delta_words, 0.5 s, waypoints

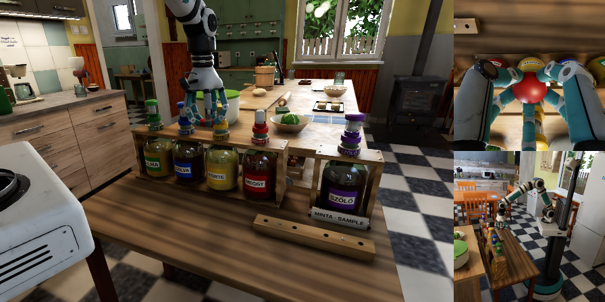R -66 199 692, 0 100 0, -21 0 98, 39, tips 0 -27 145, 26 -7 145, 16 23 145, -17 22 146, -26 -8 146. Base. Camera 491, -1 40 92, 100 3 0

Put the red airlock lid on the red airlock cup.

R right 113 up 51 away 31 tipaway 0 close 14t500537471i450513454m472458453r533458450l549517452
